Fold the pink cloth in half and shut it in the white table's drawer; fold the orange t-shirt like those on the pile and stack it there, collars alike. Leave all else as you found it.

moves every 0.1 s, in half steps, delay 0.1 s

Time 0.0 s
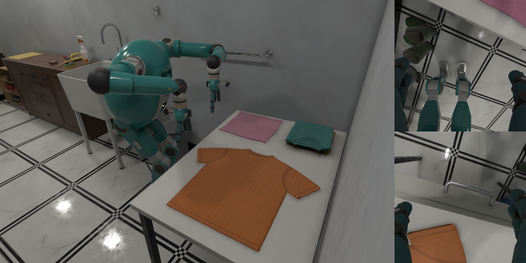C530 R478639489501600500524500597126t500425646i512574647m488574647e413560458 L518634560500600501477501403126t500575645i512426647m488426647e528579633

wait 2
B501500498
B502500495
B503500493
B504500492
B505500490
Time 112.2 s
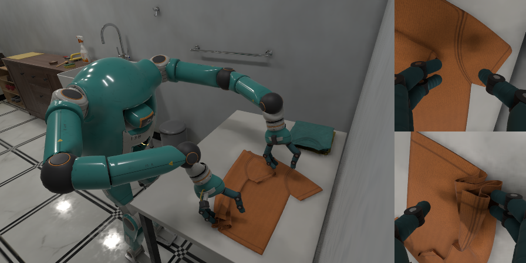C530 R516643376544589493412545513080t500451645i512548647m488548647e420583358 L572636424523596485580473447048t500533645i512468646m488468647e529580502

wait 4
R500504500
R498504501
R495504503499502498500
R492504502499504498500
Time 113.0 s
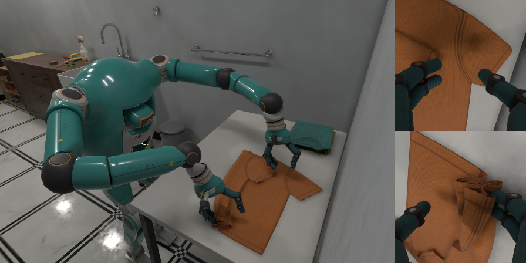C530 R516643377544589493412545513079t500451645i512547647m488547646e420584358 L572636424523596485580473447048t500533645i512468646m488468647e529580502

R490506504500506500500
R489506505500506500500i500502500m500502500
R487508506500508500500m500503500
R485508507500508500500
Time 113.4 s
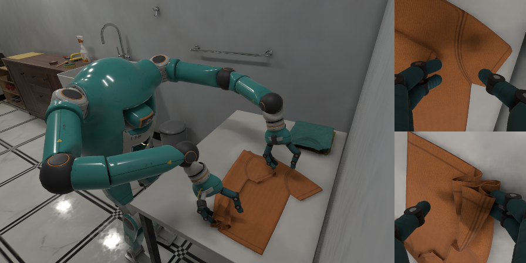C530 R514643377544589491412545516078t500451645i512547647m488546646e419584358 L572636424523596485580473447048t500533645i512468646m488468647e529580502

R483510506500508500500i500503500m500504500
R483510506500508500500i500504500m500505500
R483510506502510499500i500505500m500506501
R483512506502510499500i500506500m500507501
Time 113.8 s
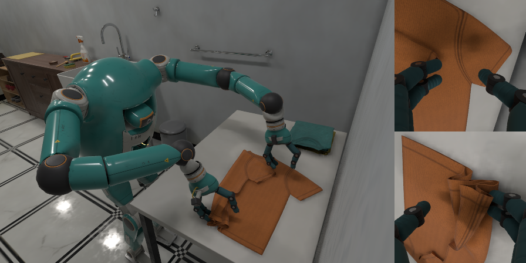C530 R511643378544589488413545521077t500451645i512545646m488545646e417584358 L572636424523596484580473447048t500533645i512468646m488468647e529580502

R483512506500508500500i500507500m500508501
R481514507500508500500m500509500
R481514507500510500500i500508500m500511500
R479516508501510502500i500509500
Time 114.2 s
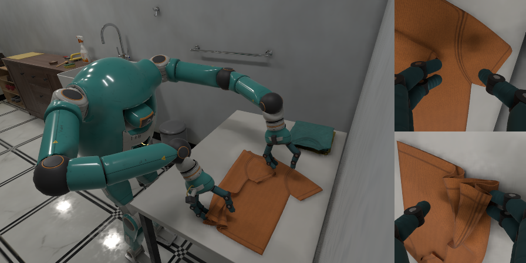C530 R508643380544589486415546527076t500451645i512545646m488543647e416584357 L572636424523596484580473447048t500533645i512468646m488468647e529580502

R481516507501508502500m500513499
R481516507500508500500i500510500
R479516508500508500500i500511500m500514499
R478516506500508500500m500514499
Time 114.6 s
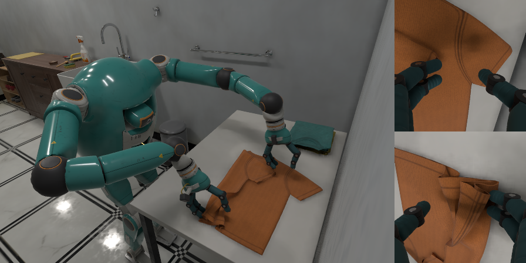C530 R505643381543589483417546532077t500451645i512545646m488544646e415584357 L572636424523596484580473447048t500533645i512468646m488468647e529580502

R478518506500510500500i500512500m500515499
R478518506500510500500i500512500
R481518507501508502500i500513500m500515500
R483518506501506502500
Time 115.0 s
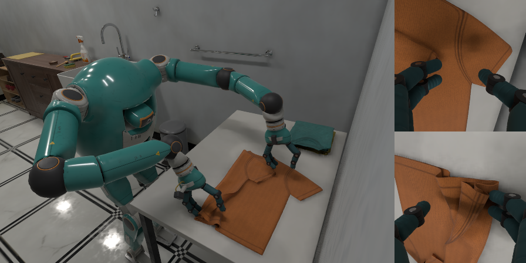C530 R502643382542589481420546538078t500451645i512545647m488546646e413585356 L572636425523596484580473447048t500533645i512468646m488468647e529580502

R484518505500506500500i500514499m500515499
R484518505i500513499m500515499
R486518504i500513499
R489518502500502500500i500513499
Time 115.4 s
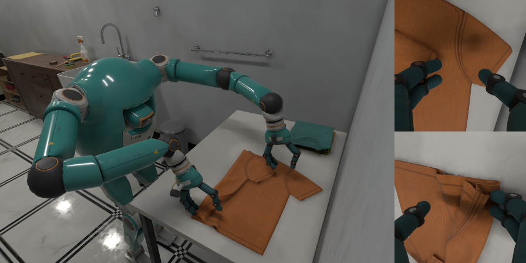C530 R500643383541589480421546540080t500451645i512547647m488548646e413585356 L572636425523596484580473447048t500533645i512468646m488468647e529580502

hold
hold
hold
R496502500501498502500t500504500i500502500m500503500
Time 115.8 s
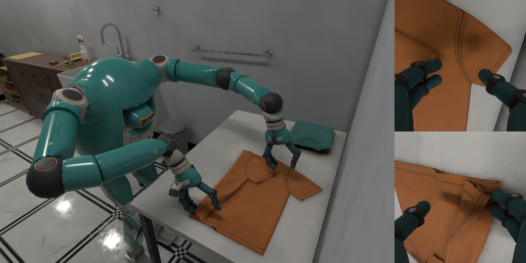C530 R499643383541589479421546541080t500451645i512548646m488548646e412585356 L572636424523596484580473447048t500533645i512468646m488468647e529580502

R492504502499498503500t500512500i500489500m500490500
R494508501499498503500i500488500
R495508503499496503500t500509500i500488500
R496504505501496502500t500511500i500488500m500488500
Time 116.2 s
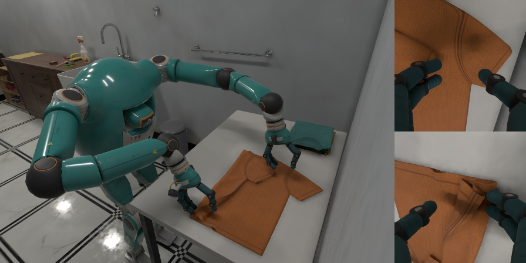C530 R498644384539590481419544540063t500461645i512541646m488541647e412584356 L572636424523596485580473447048t500533645i512468646m488468647e529580502

R496504505501496502500t500511500i500488500m500488500
R498504504501496502500t500511500i500488500m500488500
R498504501501496502500t500505500i500494500m500489500
R500504500501496502500t500505500i500495500m500495500
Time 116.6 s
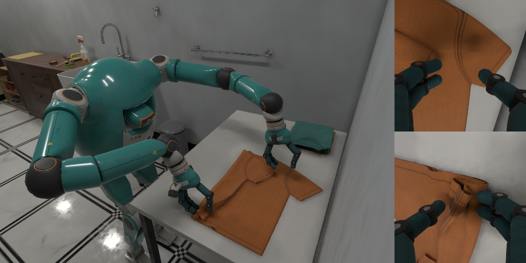C530 R497645385539590482418543537039t500473646i512528647m488529647e412584356 L572636424523596484580473447048t500533645i512468646m488468647e529580502

R500504500501496502500t500501500i500499500m500499500
R499504503t500511497i500492498m500494498
R499504503499498503500t500519493i500486496m500486496
R499504503500496504500t500521492i500484495m500484495
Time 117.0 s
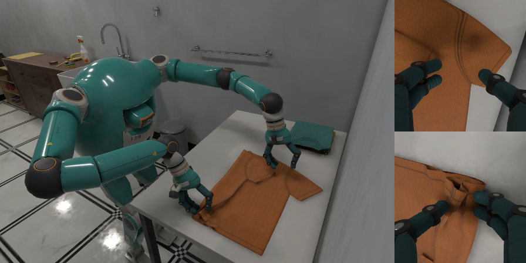C530 R497645385538591484416542536027t500479644i512523646m488523646e412584356 L572636424523596485580473447048t500533645i512468646m488468647e529580502

R498502501502496503500t500511497i500490498m500490498
R498502501501496502500t500501501i500497500m500497500
R498504501501496502500t500496504i500501502m500502502
R497504502501496502500t500495503i500502502m500502502
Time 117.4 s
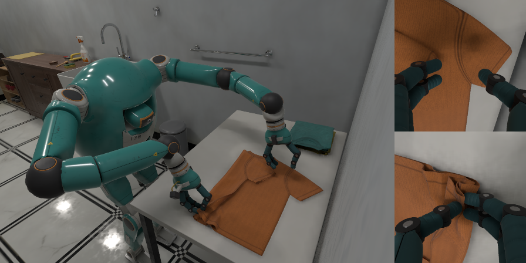C530 R497646385537592485414540533002t500493640i512511643m488511643e412584356 L572636424523596485580473447048t500533645i512468646m488468647e529580502

R498504501502496503500t500496503i500502502m500503502
Rt500496502
R503500501499498503500i500502501m500502501
R503500501t500498501
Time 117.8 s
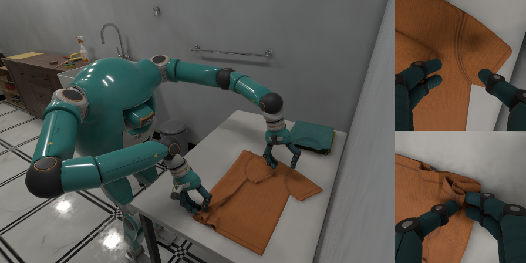C530 R496647385535593487413538532009t500488644i512514645m488514645e412584356 L572636424523596485580473447048t500533645i512468646m488468647e529580502

R502500499500498500500
Rt500499501
Rt500499501i500501501m500501501
hold
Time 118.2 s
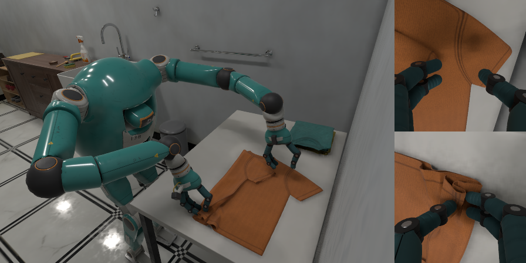C530 R497646385535593487412537531013t500486645i512516646m488516646e412584356 L572636424523596485580473447048t500533645i512468646m488468647e529580502

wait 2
R498502501501502502500i500499500
R498502501503504505500
R498502501502508508500
R498504501504510510500
R497504499506510513500
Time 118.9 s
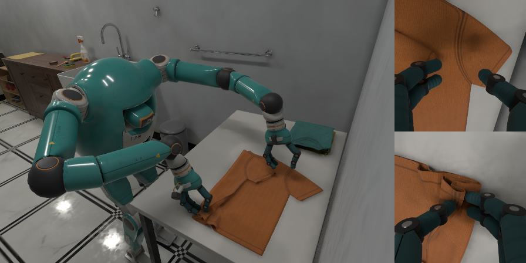C530 R496647386532594487412534534012t500486645i512515646m488516646e414584356 L572636424523596485580473447048t500533645i512468646m488468647e529580502

R497504499506512513500
R496504500507512512500
R496504500507512512500
R496504500506512513500m500501500
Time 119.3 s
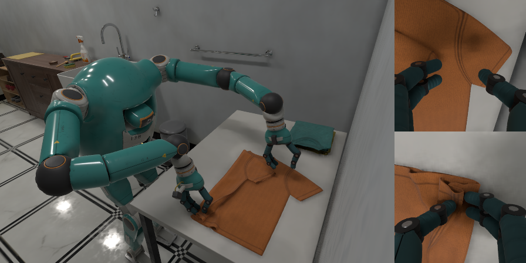C530 R496647386522597489413525543011t500486645i512513646m488515646e417584358 L572636424523596485580473447048t500533645i512468646m488468647e529580502

R497504502506510513500
R496504500508510514500
R496504500507510512500
R496504500505508509500m500501501
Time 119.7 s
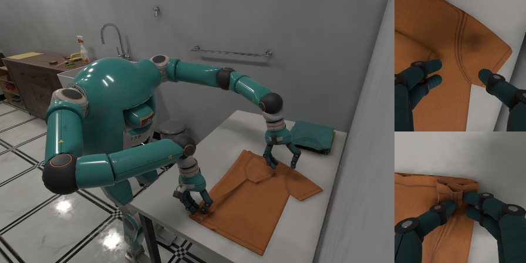C530 R495648386512599493415514551011t500486645i512513646m488514646e420584359 L572636424523596485580473447048t500533645i512468646m488468647e529580502

R497504499504506507500
hold
hold
R501504497
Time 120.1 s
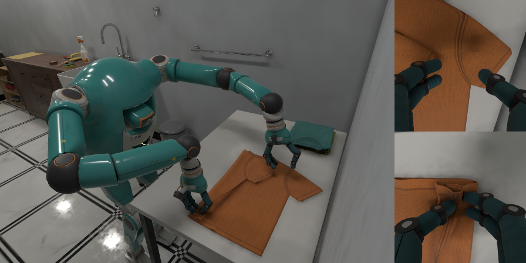C530 R494648386507600496417508555011t500486645i512513646m488514646e422585359 L572636424523596485580473447048t500533645i512468646m488468647e529580502

R502504496t500495501i500507502m500506501
R504504495t500481502i500520502m500519502
R506504494499500503500t500468501i500532501m500531501
R504506495t500468499i500533500m500531500
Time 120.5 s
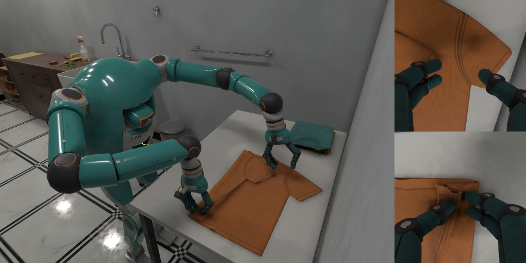C530 R495648386507600496417508555019t500481646i512517646m488518647e422585360 L572636424523596485580473447048t500533645i512468646m488468647e529580502

R503506498t500477498i500530498m500529498
R503508498t500490498i500522497m500524497
R505506497t500497500i500516498m500519498
R504506495500500500500
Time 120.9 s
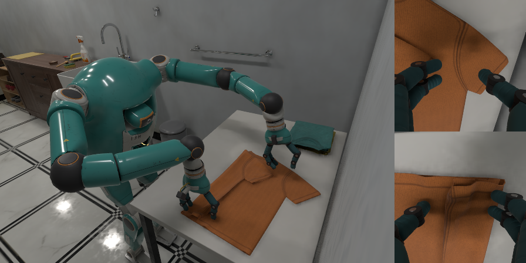C530 R496648385505600496417507555086t500449645i512553645m488551645e424585360 L572636424523596485580473447048t500533645i512468646m488468647e529580502

R504504495i500504499
R504504495i500499500m500502500
R505504497i500497501m500499501
R507502496498500501500i500495502m500497501
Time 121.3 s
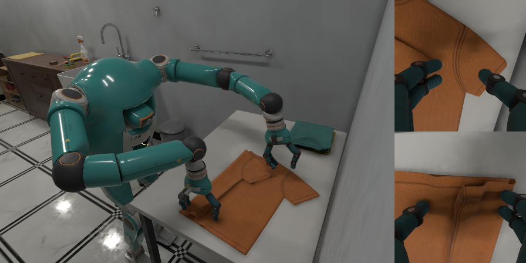C530 R497648384505600497417506555093t500449646i512559644m488559645e424585361 L572636424523596485580473447048t500533645i512468646m488468647e529580502

R506502494i500493502m500494502
R506504494i500492502m500492502
R507504496i500492501m500492502
R507504496500498500500i500492501m500491501
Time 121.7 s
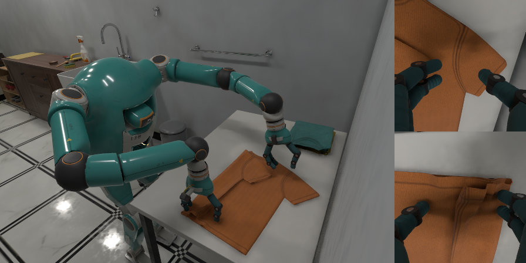C530 R498648383504600497417505556089t500449646i512555646m488557646e426585361 L572636424523596485580473447048t500533645i512468646m488468647e529580502

R506504494i500493501m500491501
R506504494i500494500m500492500
R506504494
R506504494m500495501
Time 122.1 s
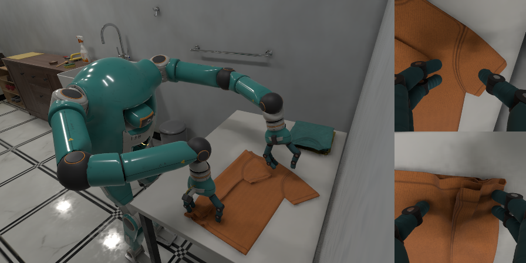C530 R499648383503600498417504555083t500449646i512548647m488550647e427585362 L572636424523596485580473447048t500533645i512468646m488468647e529580502

R507504493500500500500m500496501
R509504495i500499500
R507504496i500501500m500497500
R507504496m500498500
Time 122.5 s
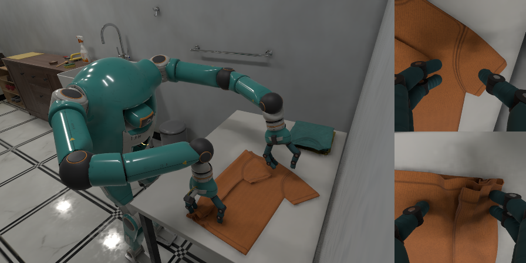C530 R500648382503600498417503555080t500449646i512546647m488547647e428585362 L572636424523596485580473447048t500533645i512468646m488468647e529580502

R506504494
Ri500502500m500499500
R502504499m500499500
hold
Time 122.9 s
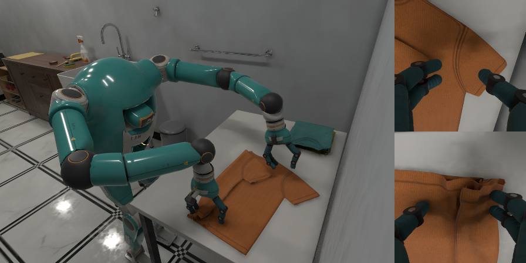C530 R501648381503600498417503555081t500449646i512548646m488548646e428585363 L572636424523596485580473447048t500533645i512468646m488468647e529580502

Rm500499500
Rt500505499i500496500m500495500
R502498499t500513500i500488500m500487500
R502492499i500488500
R502482499t500509500i500488500m500488500
R502472499i500495500m500495500
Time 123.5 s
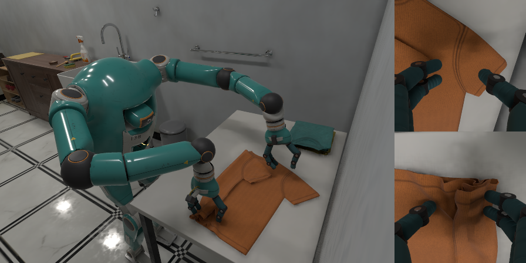C530 R501647381503600498417504555060t500460646i512538646m488537646e428585363 L572636424523596485580473447048t500533645i512468646m488468647e529580502

R502468499t500504500i500496500m500497500
R503470498t500506499i500496499m500496499
R507474493t500519496i500486497m500486497
R512476488499500498500t500504500i500497500m500497500
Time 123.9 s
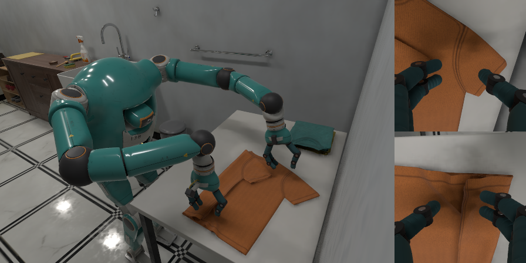C530 R502640381503600498417504555049t500466645i512532646m488532646e429582362 L572636424523596485580473447048t500533645i512468646m488468647e529580502

R518478487t500497501i500503501m500503501
R523480484497500499500
R527480479
R529482478499500498500
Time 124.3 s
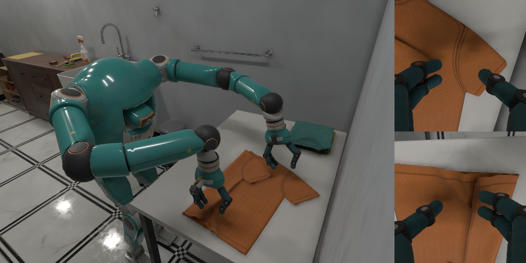C530 R506635377504600496416505555048t500467645i512532646m488532646e431580363 L572636424523596485580473447048t500533645i512468646m488468647e529580502

R530488477
R529492478499500498500
R523494481
R516496488
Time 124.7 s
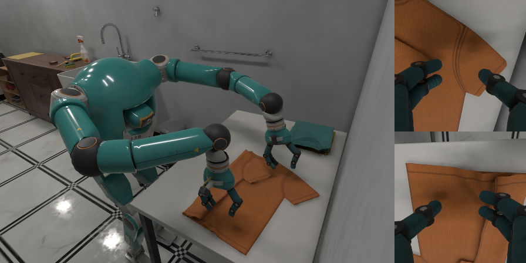C530 R513633372505600496417506555050t500466646i512533647m488533646e436578367 L572636424523596485580473447048t500533645i512468646m488468647e529580502

R507498493499500498500
hold
hold
hold
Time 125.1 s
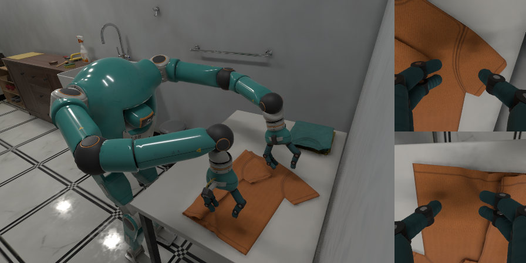C530 R514632371506600496417507555050t500466646i512533647m488533646e437578367 L572636424523596485580473447048t500533645i512468646m488468647e529580502

L499500503
R500500504 L499500506 B502501498
R498500508 L497500511500498500500 B503501496
R500502512500498500500 L496502517 B505502494
R498502513500496500500 L494500520500496500500 B507503493
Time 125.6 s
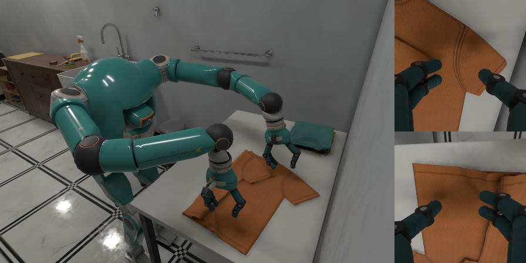C530 R514632372506600496417507555050t500466646i512533647m488533646e437578367 L572636424523596484580473447048t500533645i512468646m488468647e531580503

R499500517500496500500e500492500 L492498524500496500500 B509503491
R498500520500496500500 L490500530500496500500 B510504490
R498500523500494500500 L487502532501496502500 B511504488
R496502527500494500500 L486502538501494502500 B512505486
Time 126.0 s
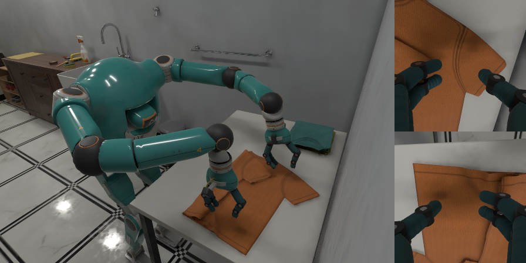C530 R514632371506600496417508555050t500466646i512533647m488533646e437577365 L572636425523596484580472447048t500533645i512468646m488468647e537580505

R497500528500494500500 L488500539500494500500 B513505485
R496500529500494500500 L487500541500494500500 B514505485
R497500531501494502500 L484500543501492502500 B515505484
R497500530501494502500 L483500544501492502500 B515506484
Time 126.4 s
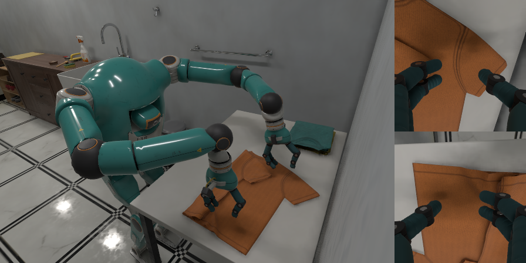C530 R514632372506600495417508555050t500466646i512533647m488533646e437578362 L572636425523596485580472447048t500533645i512468646m488468647e546580507

R497498532500492500500 L484502546500494500500 B515506483
R495498534500492500500 L485500546498494501500 B515506483
R496500531500494500500 L483498544498494501500 B515506483
R497502531500494500500 L482500542501494502500 B515506484
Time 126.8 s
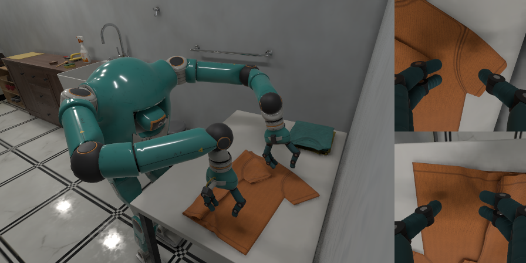C530 R514632372506600495416507555050t500466646i512533647m488533646e438578360 L572636425523596484580472447048t500533645i512468646m488468647e555579509

R496500529500494500500 L485500541501494502500 B514505485
R496500527500494500500 L487500540500494500500 B513505486
R495500525 L487500537500494500500 B512505487
R497500524501496502500 L488500532 B511504488
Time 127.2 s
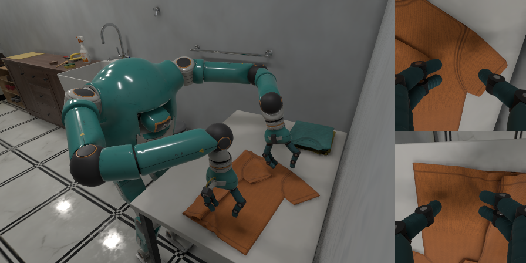C530 R514632372506600495417508555050t500466646i512533647m488533646e438578357 L572636425523596484580472447048t500533645i512468646m488468647e564579509

R499500520501494501500 L490502528501496501500 B510503489
R498500515 L492500524 B508503491
R497498514501498499500 L494498520500496500500 B507503493
R498498513500498500500 L494500517 B505502494
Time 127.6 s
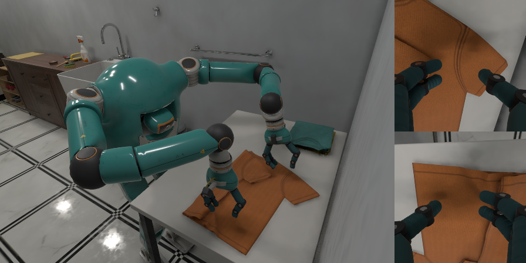C530 R514633372505600496417507555050t500466646i512533647m488533646e439579356 L572636425522596485580473447048t500533645i512468646m488468647e569578508

R500500506500498500500 L497500511 B503501496
R500502503 B502501498
hold
hold
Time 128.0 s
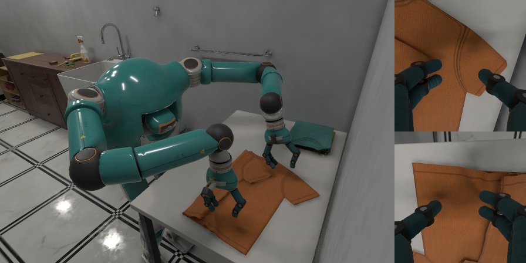C530 R514632372506600496417507555050t500466646i512533647m488533646e439579355 L572636425523596484580472447048t500533645i512468646m488468647e571578508

hold
hold
R503502497t500506500i500494500m500494500 L503502497t500494500i500506500m500506500
R504504493t500512500i500488500m500488500 L507504493501500501500t500488500i500512500m500512500
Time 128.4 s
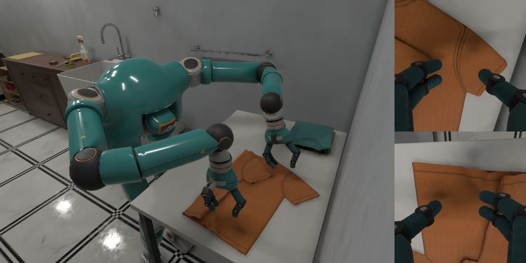C530 R514632372506600496417507555049t500466646i512533647m488533646e439579355 L572636425523596484580473447048t500533645i512468646m488468647e571578508

R509508489501502501500t500512500i500488500m500488500 L514506486504500504500t500494500i500504500m500505500
R512512483t500505499i500496499m500497499 L517506481504500507500t500491498i500507499m500507499
R515514480501502501500t500515495i500488497m500488497 L522510476504500507500t500497500i500503500m500503500
R516516479501504501500t500504499i500497500m500497500 L526510472504500507500t500491498i500507499m500507499
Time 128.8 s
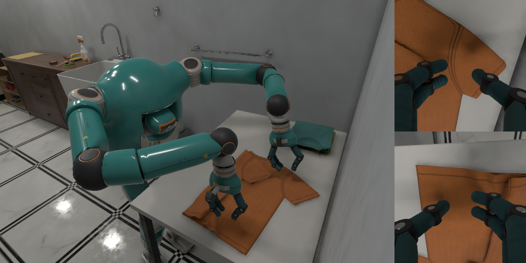C530 R516634369505600497417506556028t500477645i512522646m488523646e440580356 L575638422519597487581477447029t500523645i512476646m488476646e571579504

R516516476501504501500t500513496i500490498m500490498 L527512471505500509500t500481493i500515495m500516495
R517516475501504501500t500495502i500503501m500503501 L527512471507500507500t500498500i500502500m500502500
R519516476500504503500t500494502i500503501m500503501 L527512471507500507500t500506502i500498501
R519516476500504503500t500492503 L527512471505500509500m500493503
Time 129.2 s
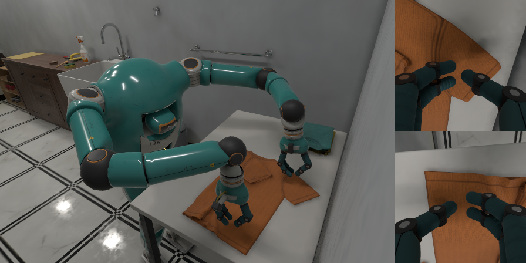C530 R520638364503600498419504558014t500485643i512516645m488517645e443581357 L581640416513599491583485446009t500512642i512485644m488485645e570581497

R519516476501502501500 L527512471505500509500t500506502
R516516476501502501500 L527512471507500507500i500498501
R516516476501504501500 L527512471507500507500
R517516475501504501500 L527512471504500507500
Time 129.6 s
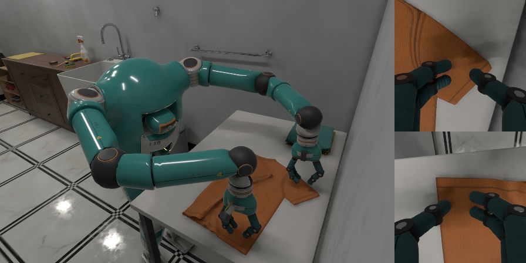C530 R524642358501600499420502561024t500479645i512520646m488520646e449583361 L587643409505600497583494445023t500521645i512480646m488480647e566582483

R516514479501502501500 L525512474504500507500
R514512483501502501500 L520508478504500504500
R510508487 L513506485503500503500
R506506492 L510504490501500501500
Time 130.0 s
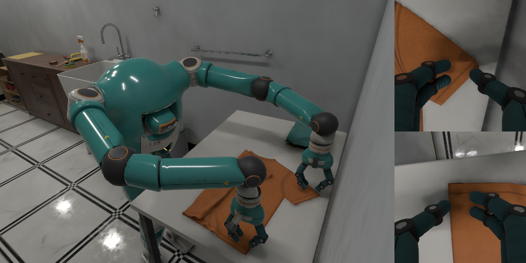C530 R527644354500600500421500562024t500479645i512520646m488520646e453584363 L591645405501600499583499445024t500521645i512480647m488480647e562583474

hold
hold
hold
hold
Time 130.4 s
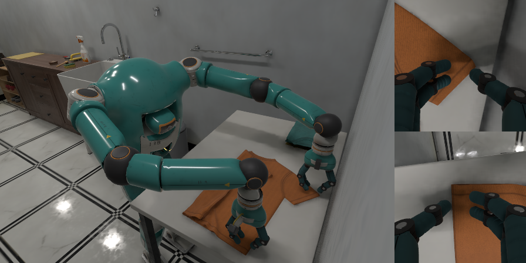C530 R527645354500600500421500562024t500479645i512520646m488520646e454584364 L592645404500600500583500445024t500521645i512480647m488480647e560583471

hold
L501500501
hold
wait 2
R500504500 L500504500
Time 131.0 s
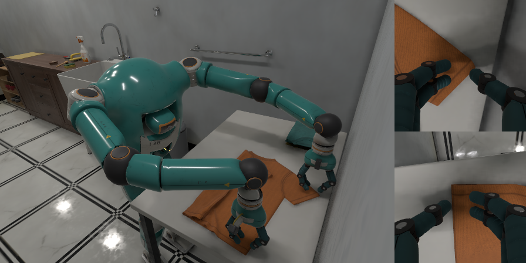C530 R527645354500600500421500562024t500479645i512520646m488520646e453584364 L592645404500600499583500445024t500521645i512480647m488480647e560583471

R500510500500502503500 L500510500
R500514503501502504500 L500516500
R501514504 L500518500501500501500
R500516503503500503500 L500516500
